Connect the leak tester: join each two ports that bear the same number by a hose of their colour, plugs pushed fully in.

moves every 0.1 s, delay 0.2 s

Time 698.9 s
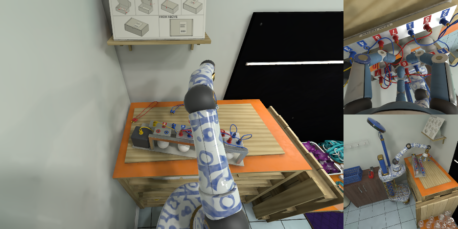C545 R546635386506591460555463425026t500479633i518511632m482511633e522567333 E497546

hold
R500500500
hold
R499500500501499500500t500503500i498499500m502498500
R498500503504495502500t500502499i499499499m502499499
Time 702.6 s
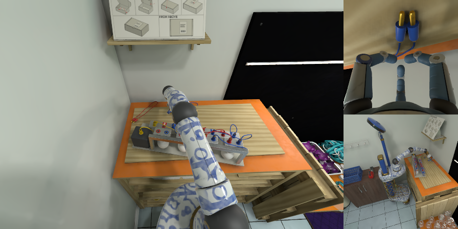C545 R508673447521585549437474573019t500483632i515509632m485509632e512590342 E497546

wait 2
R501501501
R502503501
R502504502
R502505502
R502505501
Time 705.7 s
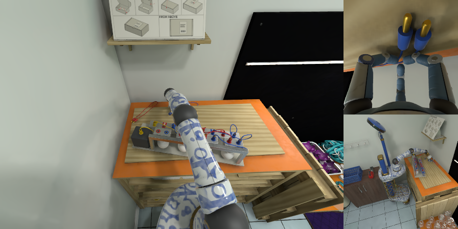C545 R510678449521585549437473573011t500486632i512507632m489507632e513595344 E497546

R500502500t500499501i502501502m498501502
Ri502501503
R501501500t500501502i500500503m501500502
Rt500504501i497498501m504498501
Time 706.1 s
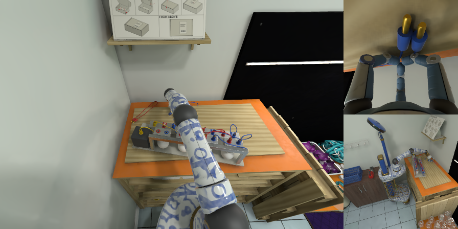C545 R510679449521585549437473573007t500488631i510506631m490506631e513595344 E497546

R500501500t500505500i496498500
Rt500505500i495497500m505497500
Rt500505500i495497500m505497500
Rt500505499i495497499m505497499
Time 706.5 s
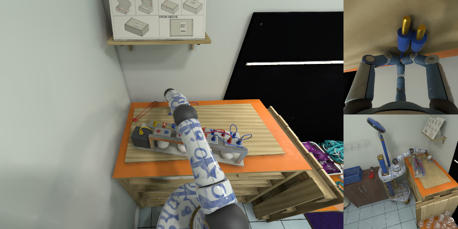C545 R510679449521585549437473573002t500492633i508505633m493504633e513595344 E497546

Rt500507499i494496498m506496498
Ri493496498
Rt500503498i496497497m504497497
Rt500507495i492494493m509494493
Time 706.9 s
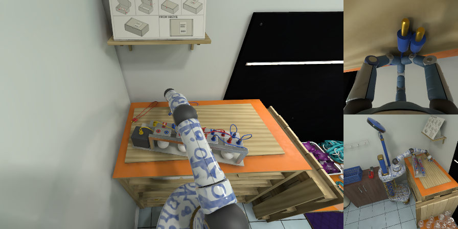C545 R510679449521585549437473573000t500494635i507505636m494504636e513595344 E497546

Rt500509493i488492490m512492490
Rt500511492i486491489m514491488
hold
hold
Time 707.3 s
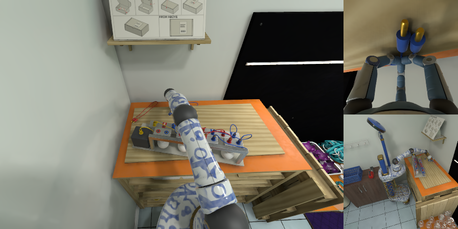C545 R510679449521585549437473573000t500494635i507505636m494504636e513595344 E497546

hold
R501498500
R501494500
R501489500
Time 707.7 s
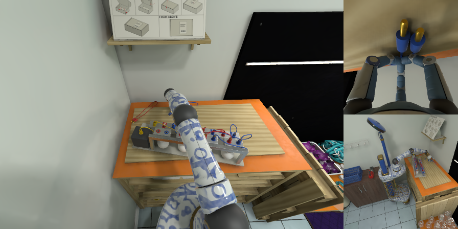C545 R510679449521585549437473573000t500495635i507505636m494504636e513595344 E497546

R500484500
R500481500
R500482500
R500490500
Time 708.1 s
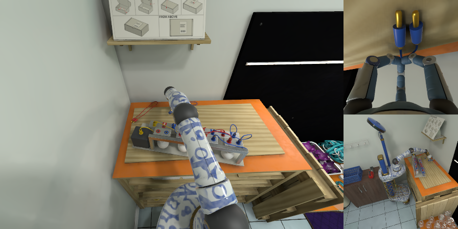C545 R510673449521585549437473573000t500494635i507505636m494504636e514591343 E497546

hold
hold
hold
hold
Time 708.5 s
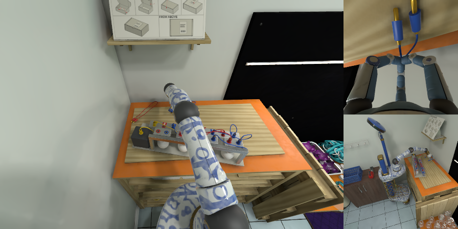C545 R510670449521585549437473573000t500494635i507505636m494504636e514590343 E497546

R498498495500505503500
R495497488500512506500
R490495480500521509500
R488494474499528511500
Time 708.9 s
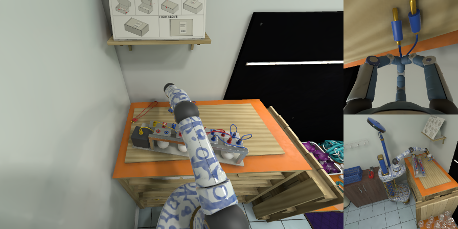C545 R509669447521585548442471577000t500494635i507505636m494504636e513588342 E497546

R487495471499532512500
R487496470500533511500
R487500470501534510500
R488503471501535510500
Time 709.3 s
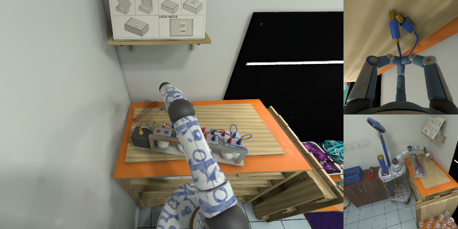C545 R504667436525589537484466593000t500494635i507505636m494504636e506582337 E497546

R489507473501535508500
R491510475501534507500
R492513476501532506500
R493514478502530504500
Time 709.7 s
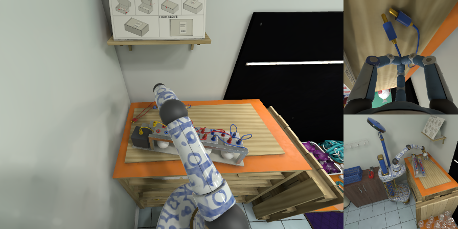C545 R500669423530592525537465586000t500494635i507505636m494504636e500582334 E497546

R495515485501520502500
R498516493500510501500
R499513498
R499507500t500510492i487491489
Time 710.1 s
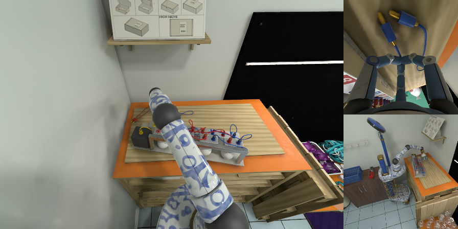C545 R497677414533593515568466565000t500494635i507505636m494504636e496585333 E497546

R500504500t500504494i492495492m507495492
Rt500493497i503501495m496501495
Rt500486499i510505497m489506497
R500499499t500486500i512507499m489507499
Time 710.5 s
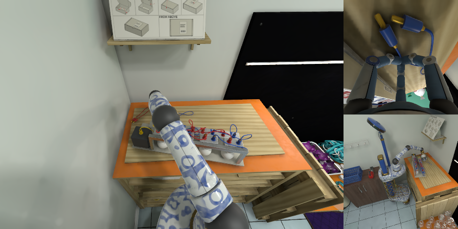C545 R497679414533593515568466565000t500493634i507504634m494503635e495587334 E497546

Ri509505501
Rt500494500i504502501
Rt500495500
Rt500495501m499500500
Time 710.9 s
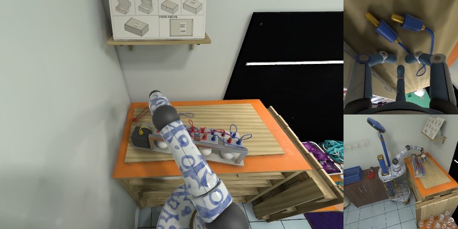C545 R497679414532593515568466565023t500481632i518510632m483510632e496586334 E497546

R499498500
R499494500t500496502
R498487500t500499501
R497482500t500502500
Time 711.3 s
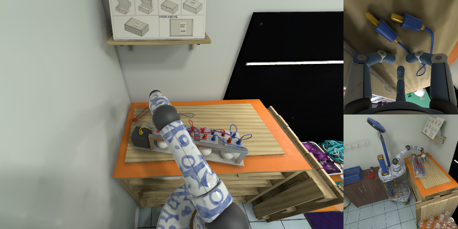C545 R497678414532594514568466565027t500477632i518510633m482510632e496586333 E497546

R496480500t500503500
R496481500
R498488500
Rt500501500
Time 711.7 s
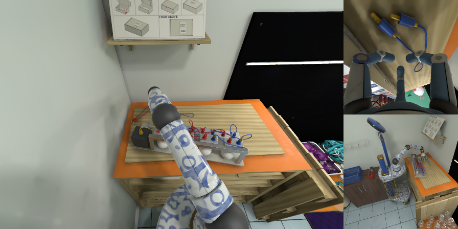C545 R495670414532593515568466565026t500478633i518510633m482510632e496582332 E497546

hold
hold
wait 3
R500495500i499500500m501500500
R499490501500498501500t500503498i496498498m504498498
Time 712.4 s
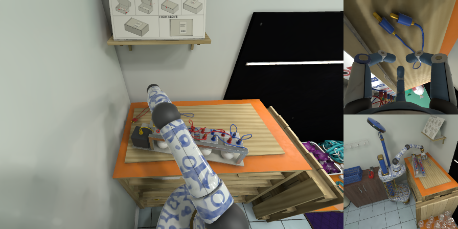C545 R495668414532593515568466565025t500479633i518510633m482510632e496582332 E497546

R496487509498488505500t500502500i498499500m502499500
R493488518496477509500t500501499i498499499m502499499
R491494525496469512500t500503499i496497498m504497498
R489501527497464513500t500500501i499499500m501500500
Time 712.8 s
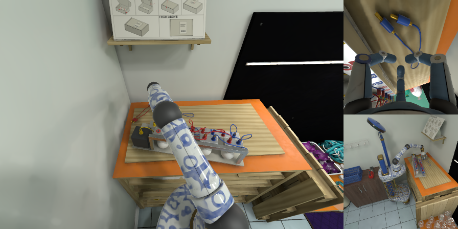C545 R494664417526595516561471574020t500481632i516509632m485509632e501580333 E497546

R490505522498462514500t500502500i497498499m503498499
R492506514498461514500t500500501i502501502m498501502
R495505504498461514500
R497506495498461513500
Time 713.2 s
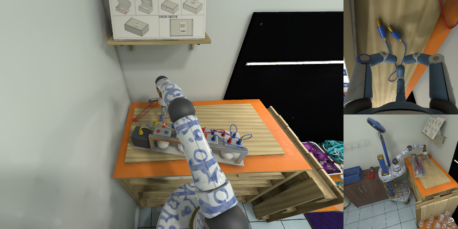C545 R488665427498598518518483597015t500483632i513507631m487508631e514584341 E497546

R500507486498461514500
R501509480498463515500
R502515480498469513500
R501521483499476511500
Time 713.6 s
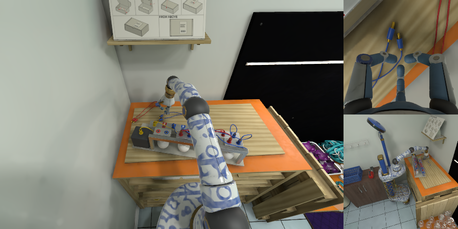C545 R487667423471595505464484592019t500483632i515508633m485509633e527586345 E497546

R500519490500486507500
R501513496
hold
R500502500
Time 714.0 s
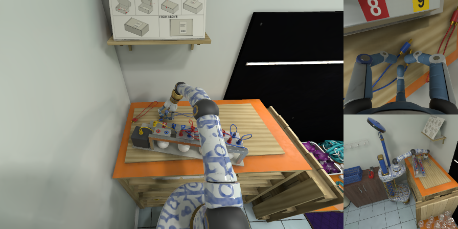C545 R486675417458591494441478578019t500483633i515509633m485509633e533591347 E497546

hold
hold
hold
hold
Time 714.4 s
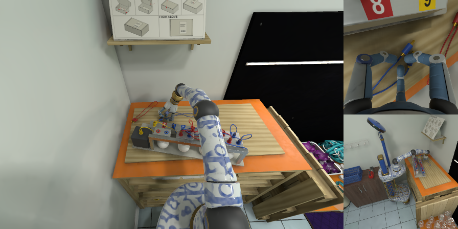C545 R487676417458591494441478578019t500483633i515509633m485509633e533592347 E497546

hold
R499500500
R498502501
R497503502
R496504502499500500500
R497504501
R499505500
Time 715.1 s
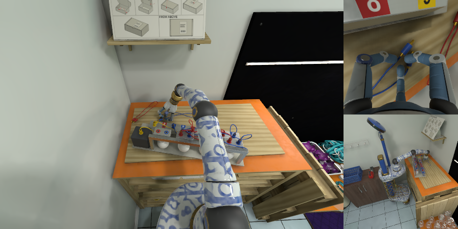C545 R485677418458591493441479578019t500483633i515509633m485509633e532594348 E497546

R500504500
R500504500
R500504500
R500504500
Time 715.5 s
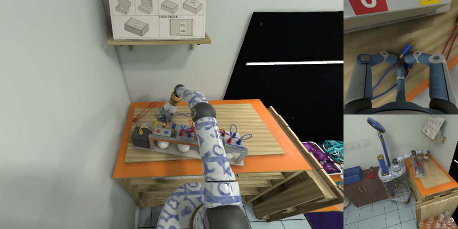C545 R485679418458591493441479578019t500483633i515509632m485509633e531596348 E497546

R500500500t500499500
hold
hold
hold
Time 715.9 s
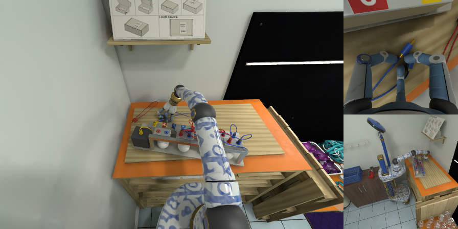C545 R485679418458591493441479578019t500483632i515509633m485508632e531596348 E497546

hold
hold
Rt500502501i498499500m501499501
Rt500501500i499499499m501499499
Rt500503499i496498498m504498498
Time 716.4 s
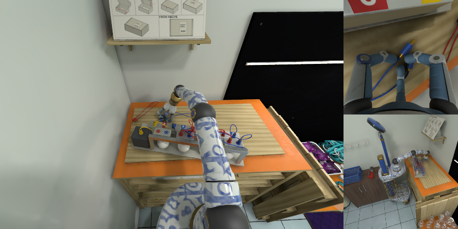C545 R485679418458591493441479578018t500483632i515508633m485509633e531596348 E497546

Rt500504497i494497496m506497496
Rt500504498i494497497m506497497
Rt500504498i495497497m505497497
Rt500500502i502501503m498501503
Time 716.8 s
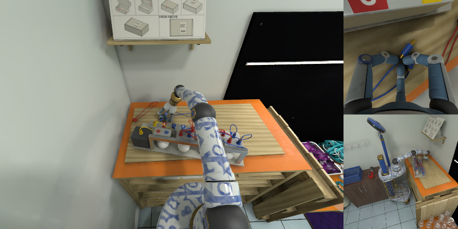C545 R485679418458591493441479578008t500487630i510506630m491506630e531596348 E497546

Rt500499501i501501502m499501502
Rt500498502i503502503m497502503
Ri503502503
Rt500500501i504502503
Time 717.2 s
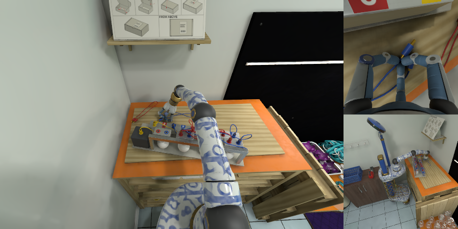C545 R485679418458591493441479578007t500487631i509506630m490506631e531596348 E497546

hold
hold
Ri501500500
Ri500499499
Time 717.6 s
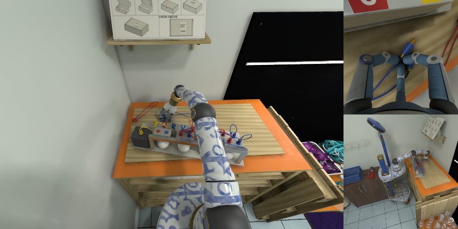C545 R485679418458591493441479578011t500487632i512508633m489507632e531596348 E497546

R500501500
Ri499499500
R500501500
R500502500t500503500i497498500m503498500
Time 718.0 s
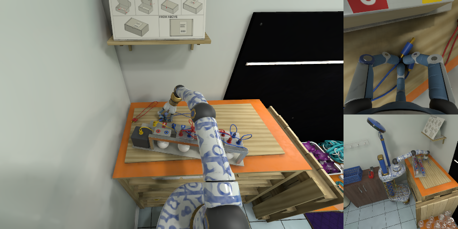C545 R485679418458591493441479578010t500487632i512507632m489507632e531597348 E497546

Rt500504501i496497500
Rt500504501i495497500m504497501
Rt500504501i495497500
Rt500505500i495497500m504497500
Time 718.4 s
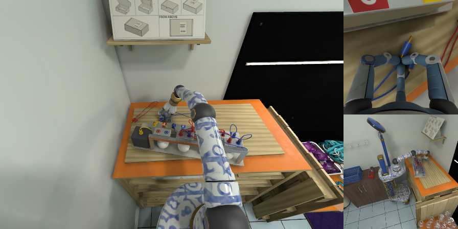C545 R485679418458591493441479578004t500490633i508505633m491506633e531597348 E497546

Rt500506499i495496499m505496499
Rt500503498i497497498m503498498
Rt500506495i493495494m507495494
Rt500509493i489493490m511493491
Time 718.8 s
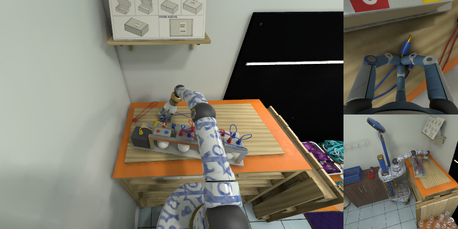C545 R485679418458591493441479578002t500491635i507505635m492505635e531596348 E497546

Rt500510493i488492490m512493491
hold
hold
R499501500
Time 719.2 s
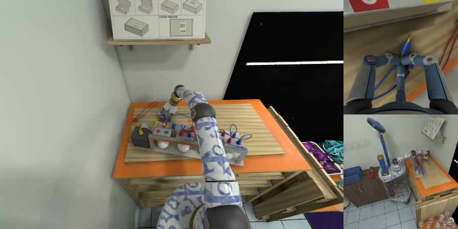C545 R485679418458591493441479578001t500492634i507505634m492504633e531597348 E497546

R499499500
R499495499
R500488499t500508495i490494492m509495493
R500483500t500506497i493495495m507496496
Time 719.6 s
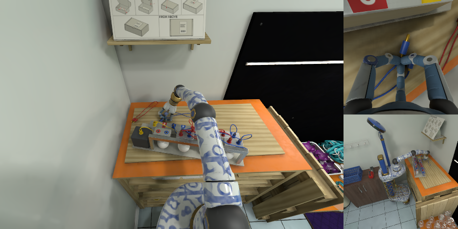C545 R485678418458591493441479578001t500492634i507505634m492504633e531596348 E497546

R500481500m506496496
R500483500
R500490500
R500496500
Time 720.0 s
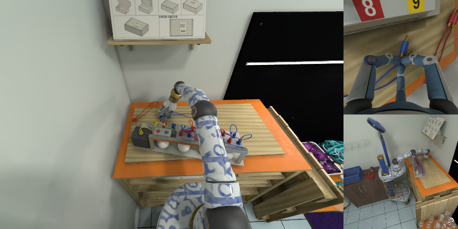C545 R485671418458591493441479578001t500492634i507505635m492505634e531592347 E497546

hold
hold
R507492500505503498500
R515483499510506496500
R527470496517511494500t500506496m507496495
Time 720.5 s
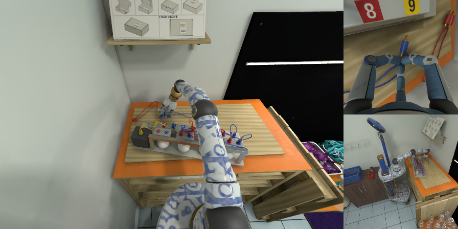C545 R485670418459591494442479578001t500492634i507505635m492505634e532587345 E497546

R538462496522515492500
R544460495522516492500t500506495i492494493m508495494
R547462495520516493500t500507495i491494493m509495494
R550465496516516494500i490493492m510494493
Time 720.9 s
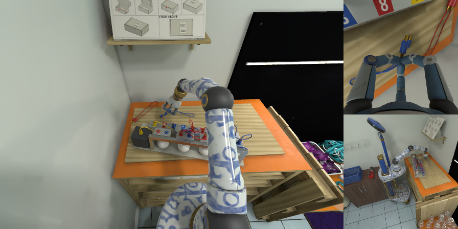C545 R499657418469591526453461580001t500492634i507505635m492505634e538559329 E497546

R552468497512515495500t500508494i489493491m510494492
R554473497507514496500t500509493i488492490m511493491
R555477498504513497500
R557479498501513497500
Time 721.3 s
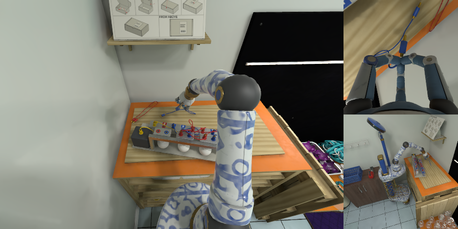C545 R521642418485584552468446578000t500492634i507505635m493504634e540546315 E497546

R558481498498513497500t500507495i491494492m508495494
R558482499498513498500t500506496i492495494m507496495
R558482499498512498500i493495494
R557482498499512498500t500505497m506496496
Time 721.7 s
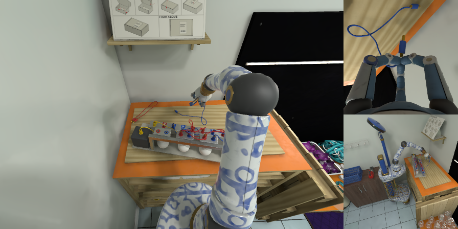C545 R547633417498584554482447583000t500492634i507505635m493504633e543544310 E497546

R558482498499513497500
R558482498499513497500t500505496
R556482497500514498500t500506496m507496495
R549482493500519500500t500505496
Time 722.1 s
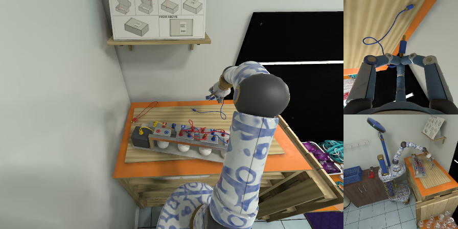C545 R573625417511585551496449586001t500492634i507505635m492505634e547544310 E497546

R534484489500523503500
R496493487500521507500t500506496i492495494
R460503485499518510500i493496494
R442508485499514510500
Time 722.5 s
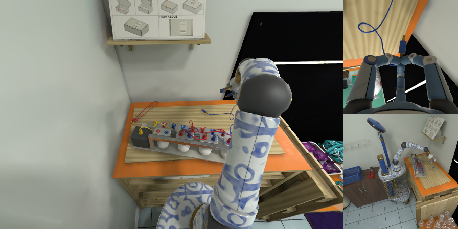C545 R590618413523586546523449583001t500492634i507504635m493504634e546544310 E497546

R439510487498511509500i492495494
R440512488498510510500t500507495i491494493m508495494
R441512488497510510500i490494492m509495493
R441513487495511508500t500508494i489493491m510494492
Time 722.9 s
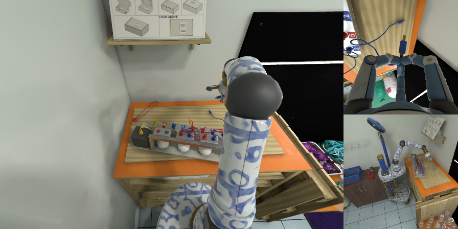C545 R566621407519590540546456577001t500492634i507505635m493504634e536541305 E497546

R441515487492512505500t500509494m511494492
R442519488487513502500i488493490
R445522488481514498500
R450527489475515491500m511493492
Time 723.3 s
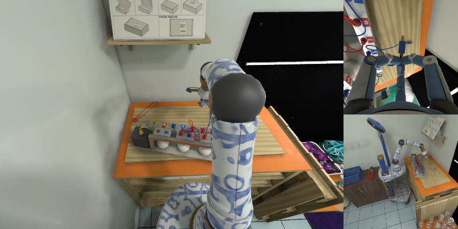C545 R540628400516594529563468571000t500492634i507504635m493504633e526542307 E497546

R455531489470515486500
R463534487469514483500
R472534483470513482500
R488526480479508488500
